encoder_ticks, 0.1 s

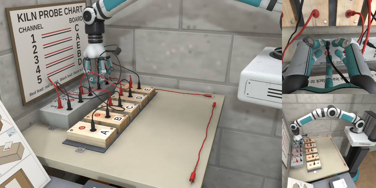R joints -3 63 54 5 67 -46, 754 64 105, -8 8 -99, 68 74 1, 36, tips 0 -26 147, 24 -8 146, 14 20 147, -16 21 147, -27 -9 148. Torso joints 767. Base. Camera 34 858 468, 50 -78 -38, -84 -54 0
2010,2770,2660,2110,2808,1520,36,0,-26,147,24,-8,146,14,20,147,-16,21,147,-27,-9,148,767,0,0,2048

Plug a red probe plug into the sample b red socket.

2005,2715,2687,2096,2822,1532,35,0,-25,147,24,-8,146,14,21,146,-15,21,147,-25,-8,147,767,0,0,2048
